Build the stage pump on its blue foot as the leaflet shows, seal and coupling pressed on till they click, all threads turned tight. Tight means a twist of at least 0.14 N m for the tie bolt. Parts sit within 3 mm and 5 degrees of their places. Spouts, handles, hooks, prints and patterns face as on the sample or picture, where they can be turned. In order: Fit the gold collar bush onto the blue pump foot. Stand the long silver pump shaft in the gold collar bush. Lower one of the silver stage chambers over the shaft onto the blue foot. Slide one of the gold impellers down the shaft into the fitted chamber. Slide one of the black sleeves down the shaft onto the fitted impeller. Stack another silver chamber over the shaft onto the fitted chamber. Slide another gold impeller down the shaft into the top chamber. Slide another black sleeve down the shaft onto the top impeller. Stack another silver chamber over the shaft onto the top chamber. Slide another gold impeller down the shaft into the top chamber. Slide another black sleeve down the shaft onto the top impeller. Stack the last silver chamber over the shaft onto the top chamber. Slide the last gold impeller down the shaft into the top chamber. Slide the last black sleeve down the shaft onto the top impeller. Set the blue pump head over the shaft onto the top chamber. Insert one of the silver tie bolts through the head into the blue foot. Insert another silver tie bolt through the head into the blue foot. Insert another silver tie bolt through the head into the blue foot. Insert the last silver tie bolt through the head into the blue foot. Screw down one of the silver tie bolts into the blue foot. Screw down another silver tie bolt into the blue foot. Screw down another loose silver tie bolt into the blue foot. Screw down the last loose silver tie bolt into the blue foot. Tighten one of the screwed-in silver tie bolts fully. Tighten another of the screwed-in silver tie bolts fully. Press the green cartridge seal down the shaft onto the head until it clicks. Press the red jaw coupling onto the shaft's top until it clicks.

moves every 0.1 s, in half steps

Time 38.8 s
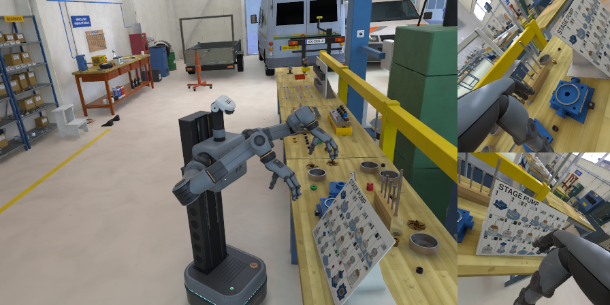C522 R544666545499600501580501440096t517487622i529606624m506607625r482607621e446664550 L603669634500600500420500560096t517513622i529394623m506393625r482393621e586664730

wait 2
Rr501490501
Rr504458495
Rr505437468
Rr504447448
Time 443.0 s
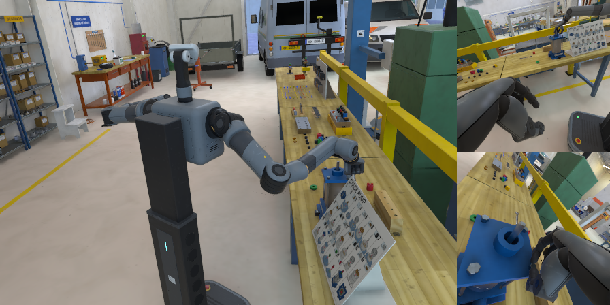C522 R624679585504600504571495571001t517532607i525556608m506544572r487541564e532638518 L418663716501591458400499497015t517476624i525431625m506456575r487460567e341611667

R497500499502598499500t503520489i499483489m500500497r500500497
R497502499499600498500t501510495i499491495m500500499r500500499
R497502499499600498500t500499499i500500499m500500502r500500502
R497500499500580500500i500501499
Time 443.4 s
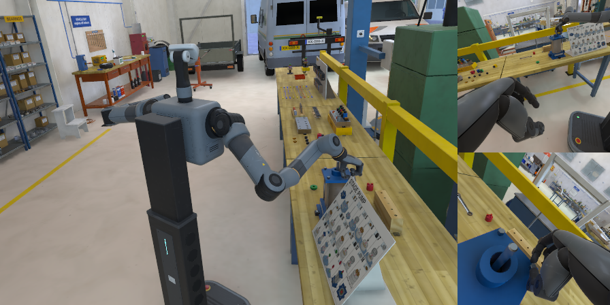C522 R623679585507600500600493507001t516532608i525556608m506544571r487541563e528648524 L418663716501591458400499497015t517476624i525431625m506456575r487460567e341611667

R495498497500542500500t501497499i500502499 L503500501
R495498497500490500500t501497500i500503500
R499502498498436501500t500496500i500503500
R503500497498404501500i500504500
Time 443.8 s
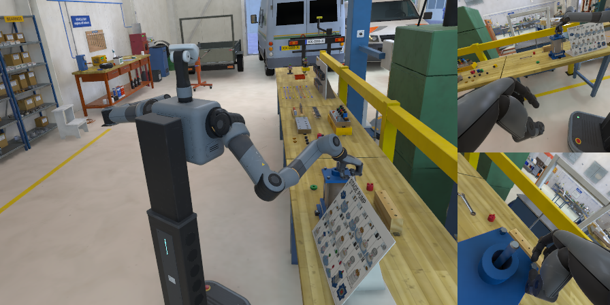C522 R623679585506600501596494527006t517529607i525560608m506544572r487541564e528648523 L418663716501591458400499497015t517476624i525431625m506456575r487460567e341611668

R504500499500396500500t500499500i500504500m500500501r500500501
R504500501500396500500t500504500i499497501m500500503r500500503e529436472
R506502506501400502500i499497501
R505498509503420501500t500504500
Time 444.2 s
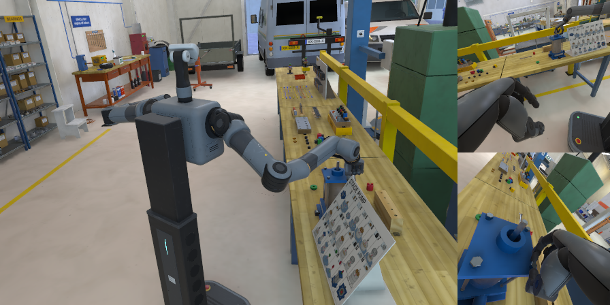C522 R624679585503600504553495584003t517531607i525559609m506544575r487541567e533635517 L418662716501591458400499497015t517476624i525431625m506456575r487460567e341611668

R502496508504460499500t500504500i500501500 L498502501
R501496502502492499500t501502499i500497499 L497500499
R498498501502506499500t502512495i499489494m500500498r500500498
R500500500500524500500t503520489i498481488m500500497r500500497
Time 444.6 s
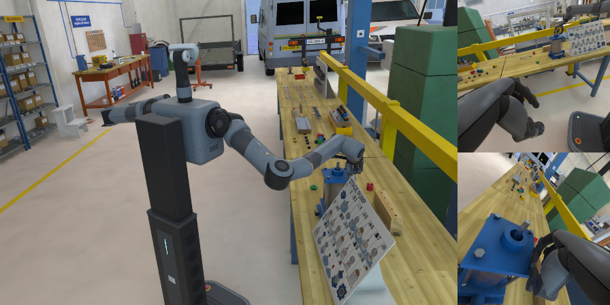C522 R624679586503600506548493587001t517532607i525556608m506544574r487541566e535634518 L418662715501591458400499497015t517476624i525431625m506456575r487460567e341611667

R502502499498560501500t503518490i499484489
R499502498500588500500t503521489i498482488m500500497r500500497e462532493
R497502499502598499500m500500497r500500497
R497502499502600499500t502512494i499489494m500500499r500500499
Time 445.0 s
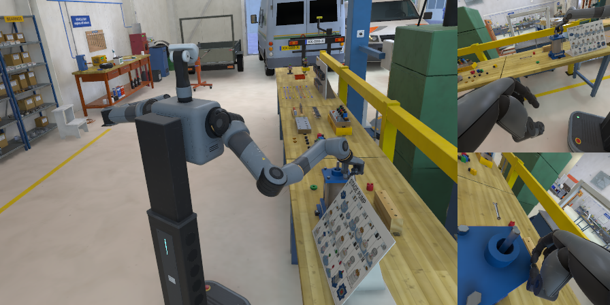C522 R623679585506600502590494543001t516533608i525556608m506544570r487541562e529640517 L418663715501591458400499497015t517476624i525431625m506456575r487460567e341611667

R499502498500600500500t501501499i500499499m500500501r500500501
R497500499500584500500t501498500i500501500m500500502r500500502
R495500497499548498500t501497500 L503500501
Rt501497500i500502499
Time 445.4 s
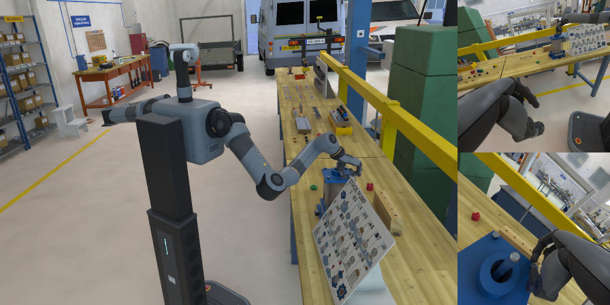C522 R623678585507600499600493496003t517531608i525558609m506544572r487541564e529649526 L418663716501591458400499497015t517476624i525431625m506456575r487460567e341611667

R497500497t500496500i500503499
Ri500504499
Rt500499500i500504500
Ri500504500m500500501r500500501
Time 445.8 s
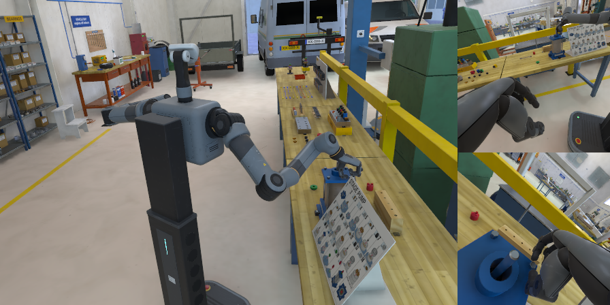C522 R623678584507600499600493496008t517528607i525562608m506544572r487541564e529649526 L418662716501591458400499497015t517476624i525431625m506456575r487460567e341611668

R503500501500480500500i500503501m500500502r500500502
R503500501501438502500m500500502 L498500501
R502500499501406502500t500499500m500500502
R504498499500396500500r500500501
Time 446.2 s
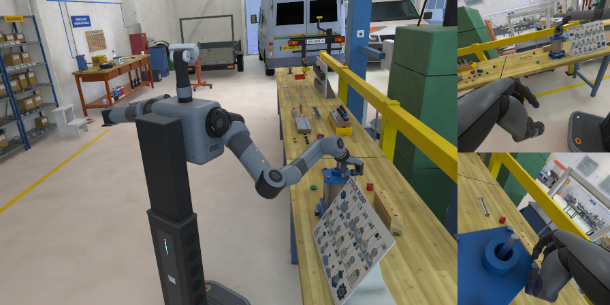C522 R623679585505600502590495543009t517528607i526564609m506544574r487541566e528643519 L418663716501591458400499497015t517476624i525431625m506456575r487460567e341611668

R504500501500398500500t500505500i500496500
R506500505502400499500t500505500e542446495
R505500509502416499500i500495500
R502496508502456499500i500495500
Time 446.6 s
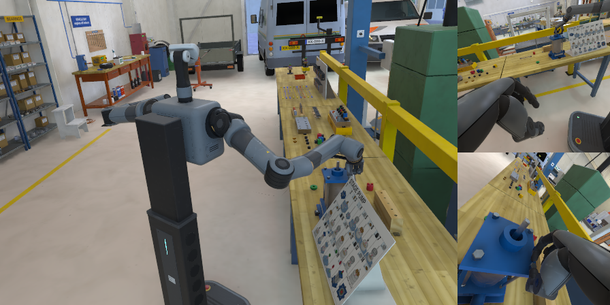C522 R624679586503600505546494589004t517531608i525560609m506544575r487541566e536632517 L418663716501591458400499497015t517476624i525431625m506456575r487460567e341611667

R501496502502490499500t500497500i500495500
R500498500502504499500t500499499i500499499
R500500500501522502500t501507496i500495496m500500498r500500498
R499504498499554503500t503518492i499486491m500500497r500500497 L500500500
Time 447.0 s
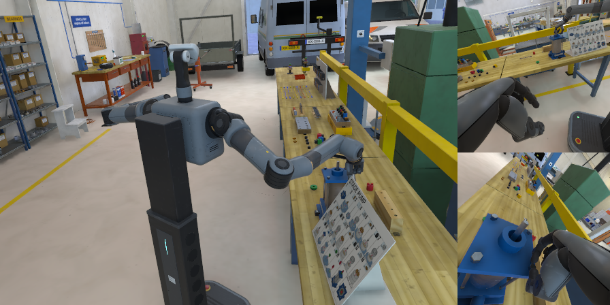C522 R624679586503600505555494583002t517531607i525556607m506544574r487541566e535632517 L418662716501591458400499497015t517476624i525431625m506456575r487460567e341611667

R497502497500582500500t504522489i499482489
R497502497500594500500t503522489i498482488m500500497r500500497e466548506
R497502499500598500500t502514493i499487492r500500499
R497502499499600498500t501502498i500496497m500500501r500500501
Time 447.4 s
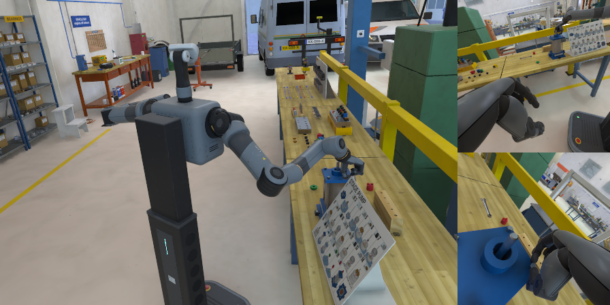C522 R623679585505600501596494529001t517533607i525556609m506544570r487541563e529640518 L418662716501591458400499497015t517476624i525431625m506456575r487460567e341611667

R497502497499590498500t500498500i500500499 L503500501
R496500499499554498500t500497500i500501499
R496498499500508500500t500496500i500502499
R497498499500452500500t500496500i500503500 L499500498
